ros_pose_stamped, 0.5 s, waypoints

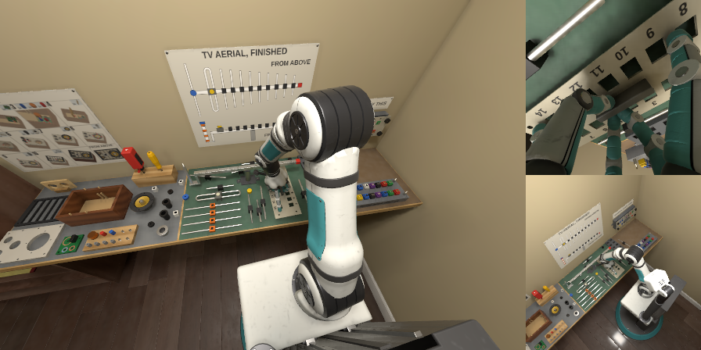R 486 -31 49, -1 -31 -95, -4 -95 31, 7, tips 0 -11 144, 95 -31 142, 5 10 146, -6 11 145, -100 -33 140. Base. Camera 17 170 757, 63 -15 -77, -23 -97 0
pose: {position: {x: 0.4859, y: -0.0314, z: 0.0487}, orientation: {x: 0.987, y: -0.020, z: -0.002, w: 0.157}}
gripper: {position: 0.0073}
thumb: {thumb_x: 0.0000, thumb_y: -0.0108, thumb_z: 0.1442}
index: {index_x: 0.0948, index_y: -0.0309, index_z: 0.1423}
middle: {middle_x: 0.0055, middle_y: 0.0105, middle_z: 0.1459}
ring: {ring_x: -0.0063, ring_y: 0.0106, ring_z: 0.1450}
little: {little_x: -0.1002, little_y: -0.0327, little_z: 0.1398}
base: {forward: 0.0000, left: 0.0000, turn_left: 0.000}

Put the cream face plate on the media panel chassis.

pose: {position: {x: 0.4864, y: -0.0315, z: 0.0610}, orientation: {x: 0.987, y: -0.020, z: -0.004, w: 0.157}}
gripper: {position: 0.0301}
thumb: {thumb_x: 0.0000, thumb_y: 0.0233, thumb_z: 0.1127}
index: {index_x: 0.0905, index_y: -0.0295, index_z: 0.1446}
middle: {middle_x: -0.0126, middle_y: -0.0204, middle_z: 0.1169}
ring: {ring_x: 0.0112, ring_y: -0.0182, ring_z: 0.1176}
little: {little_x: -0.1000, little_y: -0.0324, little_z: 0.1402}
base: {forward: 0.0000, left: 0.0001, turn_left: 0.000}
